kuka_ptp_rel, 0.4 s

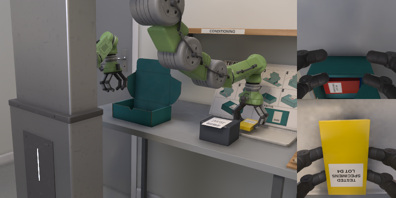R joints 10 37 16 45 138 121 41, 640 -293 827, 0 0 -100, 4 100 0, 53, tips 19 -35 140, 18 34 136, -18 34 136, -18 -35 136. L joints 25 -6 74 42 127 153 -87, 490 343 906, -1 -18 -98, 100 -3 0, 49, tips 18 33 131, 18 -33 131, -18 -32 131, -18 32 132. Torso joints 693. Base. Camera -608 -703 1211, 78 59 -22, 61 -79 2

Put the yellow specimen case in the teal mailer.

R: PTP_REL {A1 0.04, A2 -0.77, A3 3.89, A4 0.67, A5 -3.85, A6 6.22, A7 -3.89}
R: GRIP(38.0)
R: SET_thumb({thumb_x 0.0, thumb_y 1.4, thumb_z -0.8})
L: PTP_REL {A1 -0.08, A2 0.21, A3 -0.22, A4 -0.05, A5 0.03, A6 -0.08, A7 0.13}
L: GRIP(49.0)
